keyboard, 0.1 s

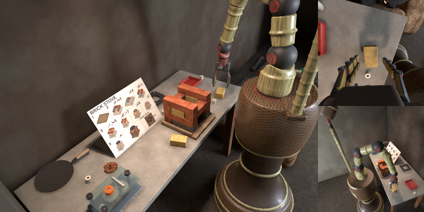R 369 854 1371, 0 100 0, 92 0 -40, 78. Base. Camera 949, -5 59 80, 100 9 0

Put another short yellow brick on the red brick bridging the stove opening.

> f8 s1
